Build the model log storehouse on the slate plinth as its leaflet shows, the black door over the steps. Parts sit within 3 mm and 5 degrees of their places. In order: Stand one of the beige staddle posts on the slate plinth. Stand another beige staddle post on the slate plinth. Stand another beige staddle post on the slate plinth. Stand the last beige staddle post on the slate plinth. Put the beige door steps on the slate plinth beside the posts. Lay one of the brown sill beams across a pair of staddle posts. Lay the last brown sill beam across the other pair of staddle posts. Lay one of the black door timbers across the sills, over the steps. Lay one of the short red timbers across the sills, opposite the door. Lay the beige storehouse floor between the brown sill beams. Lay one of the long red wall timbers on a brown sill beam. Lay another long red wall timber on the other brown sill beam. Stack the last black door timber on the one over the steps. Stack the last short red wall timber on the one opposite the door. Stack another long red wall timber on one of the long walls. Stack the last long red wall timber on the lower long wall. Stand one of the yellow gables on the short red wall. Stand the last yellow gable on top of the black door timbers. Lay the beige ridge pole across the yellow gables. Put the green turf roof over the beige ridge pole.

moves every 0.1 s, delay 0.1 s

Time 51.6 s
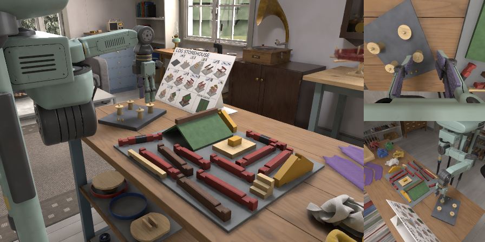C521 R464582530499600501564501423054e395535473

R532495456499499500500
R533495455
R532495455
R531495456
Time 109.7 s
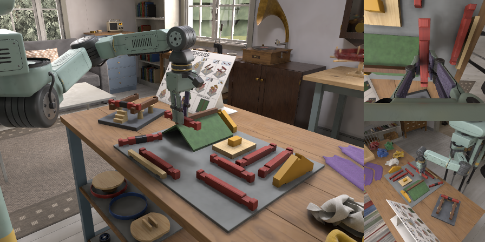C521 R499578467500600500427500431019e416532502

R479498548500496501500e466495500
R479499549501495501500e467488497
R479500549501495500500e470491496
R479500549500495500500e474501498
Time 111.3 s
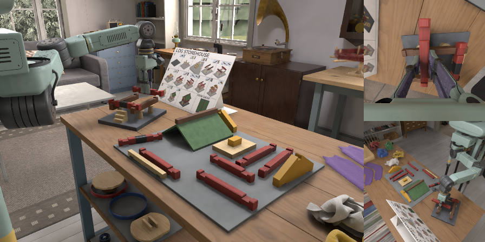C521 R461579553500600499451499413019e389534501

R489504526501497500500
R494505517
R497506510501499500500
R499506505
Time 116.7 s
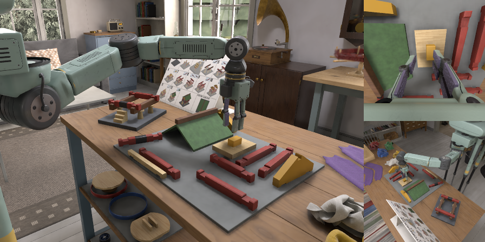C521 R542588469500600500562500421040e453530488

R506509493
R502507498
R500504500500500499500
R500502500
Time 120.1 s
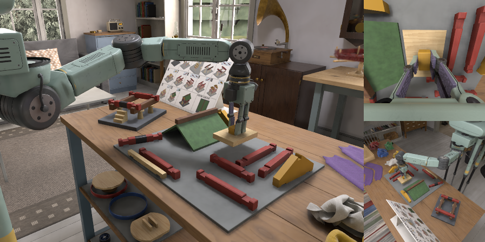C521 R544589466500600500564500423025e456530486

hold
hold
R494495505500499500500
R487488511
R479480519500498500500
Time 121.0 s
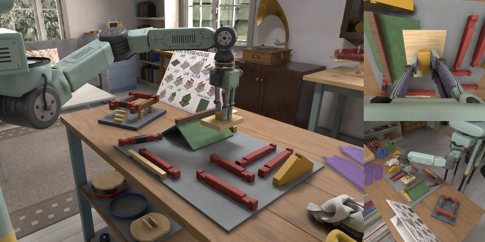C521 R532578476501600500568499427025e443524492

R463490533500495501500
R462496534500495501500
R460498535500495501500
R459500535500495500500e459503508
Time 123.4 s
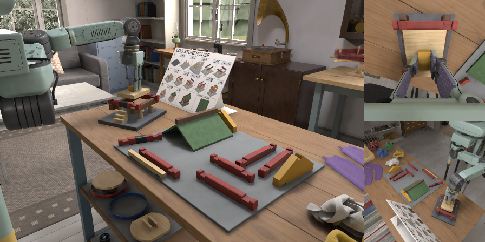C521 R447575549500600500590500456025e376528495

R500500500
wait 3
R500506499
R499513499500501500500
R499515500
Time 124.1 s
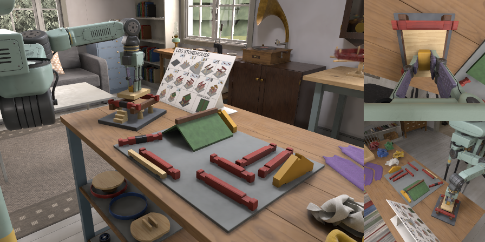C521 R447577549500600500590500456025e375528495

R500514501
R500511500
R500507500
R500503500
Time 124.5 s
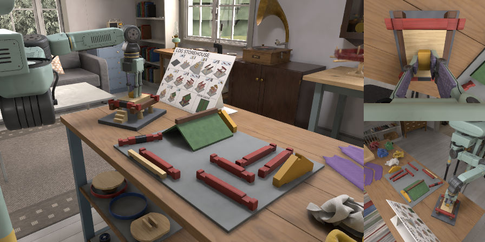C521 R447583549500600500589500455025e374531496

hold
R500501500
R500500500
hold
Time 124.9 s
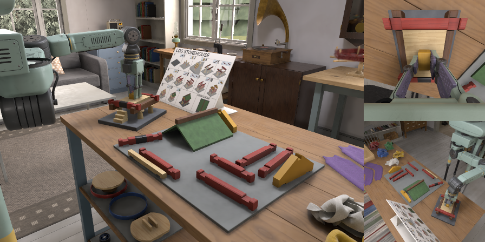C521 R447584549500600500589500455025e374532496

hold
R500504500
R500509500
R500510500
R499508500
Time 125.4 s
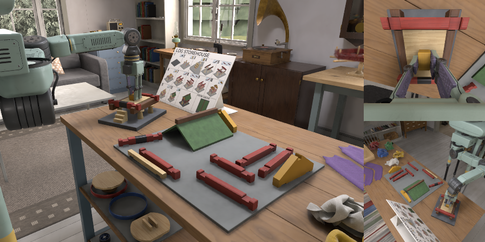C521 R447586549500600500589500455025e374532496

R499505500
R500502500
hold
hold
R500502500500500500515
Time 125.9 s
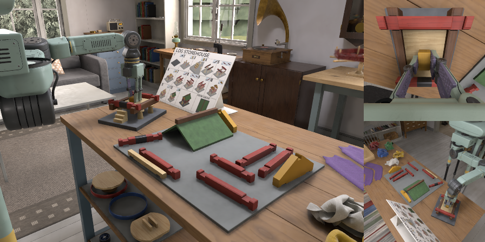C521 R447588549500600500589500455025e374533496

R500501500500500500511
hold
hold
hold
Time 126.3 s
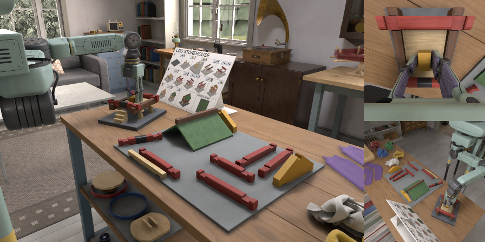C521 R447588549500600500589500455040e374534496

hold
hold
hold
hold
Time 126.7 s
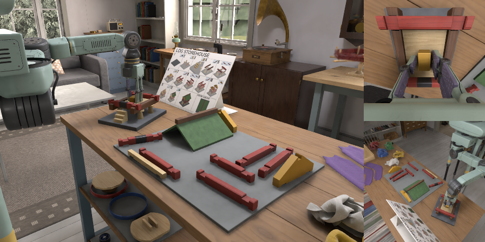C521 R447588549500600500589500455036e374533496

R500490500
R502481498
R511476490500501500503
R522478482500502500503
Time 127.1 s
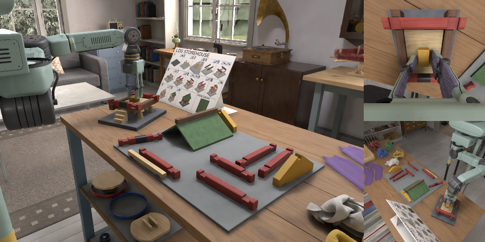C521 R448583548500600500589500455036e374531496

R533486473500503501496
R539495467500504501500
R542500465499504500500
R541500465499504500500e524501507
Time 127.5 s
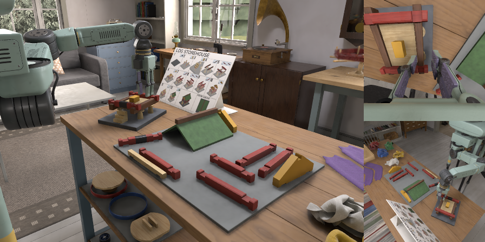C521 R463578536499600500587501450033e381527497

R541500465500504500500
R541500465500504499500
R542500464500504499500
R542499464499504500500
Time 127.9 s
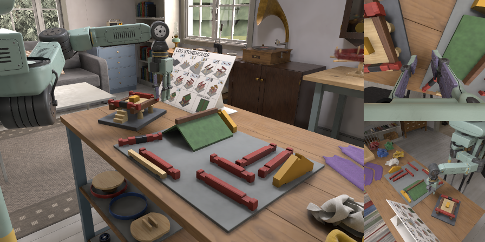C521 R481578520500600500584500445034e392526499

R540499466499504500500
R541500465500505499500
R541500465500504499500
R542500464500504500500
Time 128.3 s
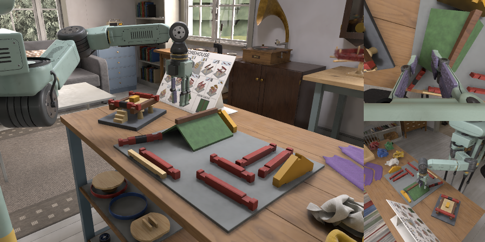C521 R499578505500600500580500440034e408525500

R542500465500504500500
R541500466500504499500
R541502465500504499500
R540506466500504500500
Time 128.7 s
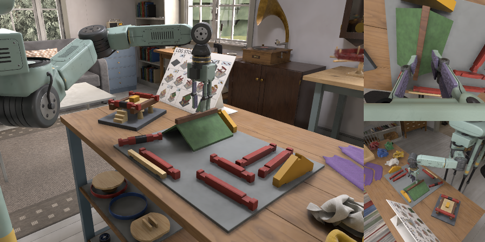C521 R518578489500600500576500435034e426524497

R540510466500504500500
R541513465500504499500
R540514466500504499500
R539514466500504499500
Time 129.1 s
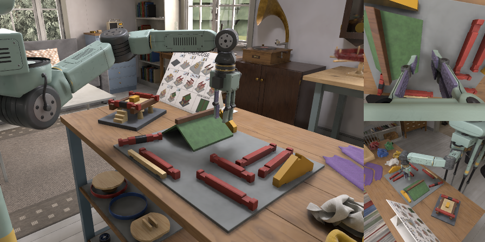C521 R536582474499600500572501430034e446526491

R539515466500504499500
R539515467500504499500
R535514471500504499500
R530512476500503499500
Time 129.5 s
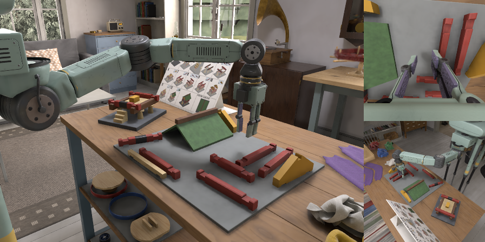C521 R553589459499600500567500426034e464531480

R522510482500502499500
R515509488
R508508494500501499500
R504507497
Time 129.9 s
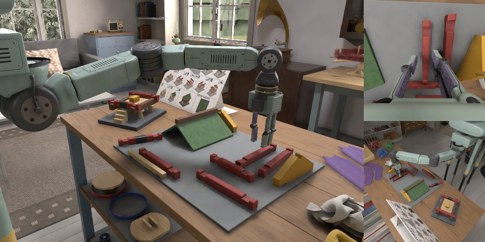C521 R562593452499600500565500424034e474535471

R501505500
hold
hold
R500500500
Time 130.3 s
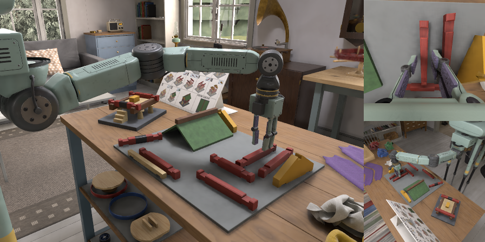C521 R563595451500600499565500424034e474536471

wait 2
R500508501
R500515502501500500500
R500517502
R500514500
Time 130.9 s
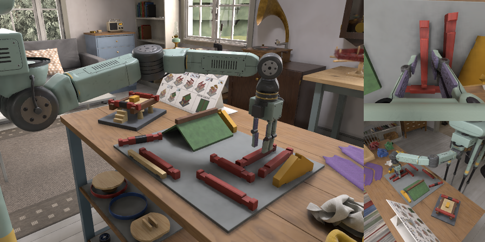C521 R563598452500600500565500424034e474537471

R500510499
R500506500
hold
R500502500
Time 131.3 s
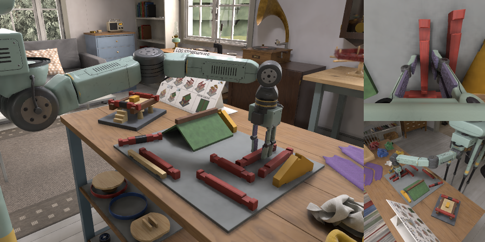C521 R563603452500600500565500424034e475539472

R500501500500500500475
hold
hold
hold
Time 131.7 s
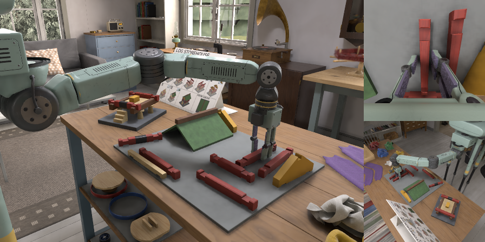C521 R563604452500600500565500424030e475540472

hold
hold
hold
hold
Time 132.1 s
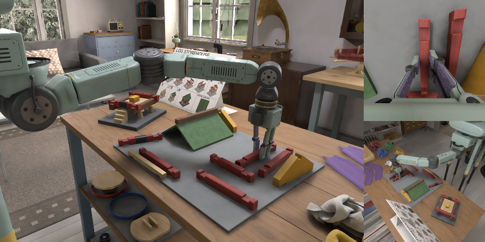C521 R563604452500600500565500424019e474540472

R500498500
R500490500
R500481500
R500478500
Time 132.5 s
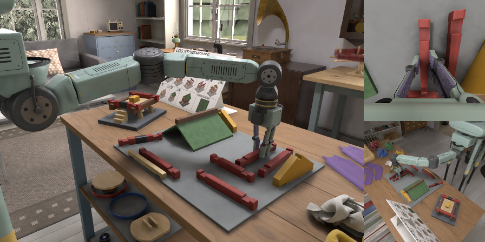C521 R563602452500600500565500424019e474539472

R500480499
R500486500
R500491500
R500495500
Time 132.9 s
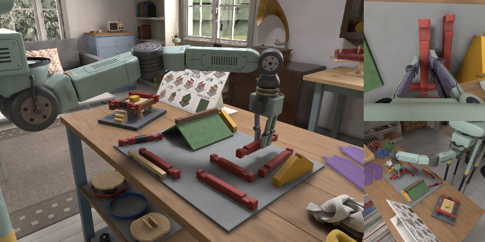C521 R563594452500600500565500424019e474535471

hold
hold
R500500500
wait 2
R494497506500499500500
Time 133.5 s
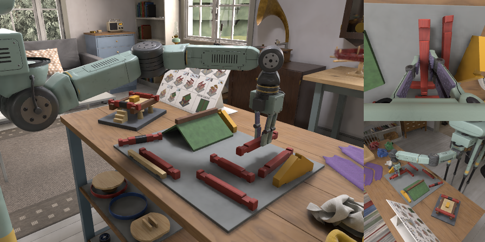C521 R563592452500600500565500424019e474534471

R486494513500498500500
R477491522499497500500
R470488528499497500500
R466486533500496500500
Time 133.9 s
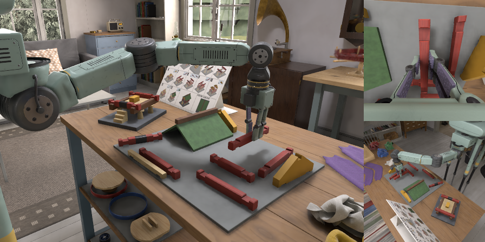C521 R555589459500600500567500426019e468532476

R464486534500496501500
R463485534500496501500e464493523
R464486534500496501500
R463486535500496501500
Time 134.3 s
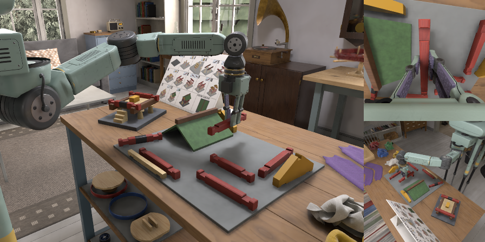C521 R539583474501600501572500430019e452528488

R464486534499496501500
R463487535500495501500
R463490535500496501500
R463494535500496501500
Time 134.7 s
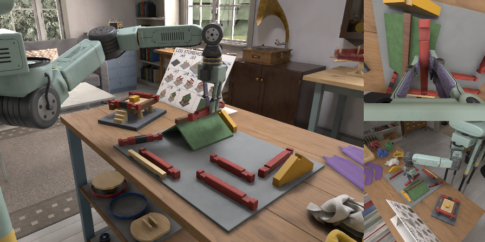C521 R523577489500600500576500435019e435525495

R463497535500496500500
R463499536500496500500
R463500535499495501500
R462500536500495501500
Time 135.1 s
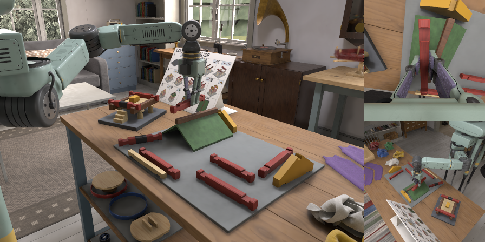C521 R506576505500600500580500440019e418524499

R462500535500496500500
R463500535500496500500
R462501536500496501500
R462501536500496501500
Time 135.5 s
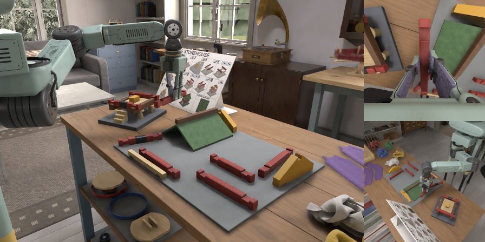C521 R490576520500600500584500446019e403525500

R462500536500495500500
R463500535500495500500
R464500534501496500500
R469500529501497501500
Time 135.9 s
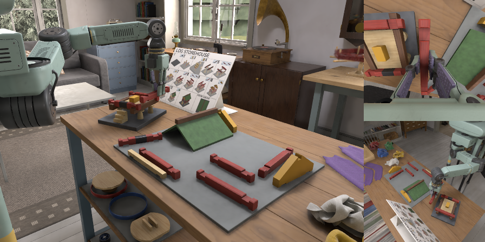C521 R473576536500600499587499452019e392526499

R474500524500497501500
R481502518
R487504513500499500500
R493505507501499500500
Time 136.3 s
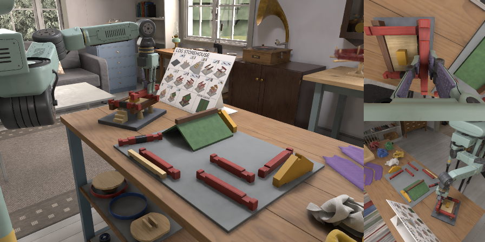C521 R462577545500600499589500455019e387527499

R497506503
R499504500
R500502500
R500501500
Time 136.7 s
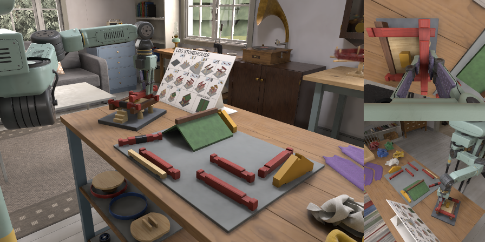C521 R461579547500600500589500455019e385528498

hold
hold
hold
R500505500e500506502
R501510500
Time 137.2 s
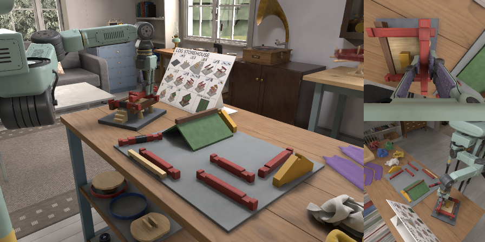C521 R461579547500600500589500455019e385528499

R501512501
R500510501
R500508500
R500505500
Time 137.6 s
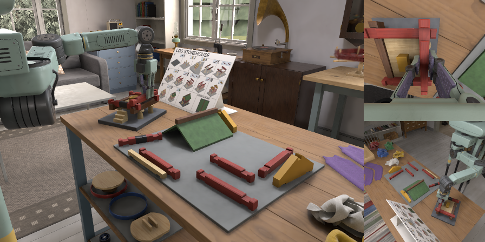C521 R461584547500600500589500455019e385531499

R500503500
hold
hold
R500501500500500500515
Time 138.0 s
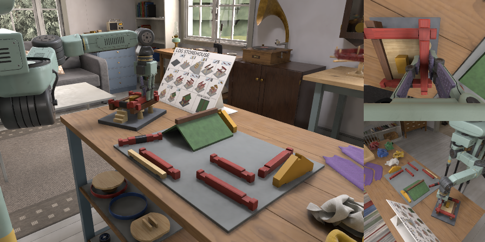C521 R461585547500600500589500455019e385532499

R500500500500500500511
hold
hold
hold
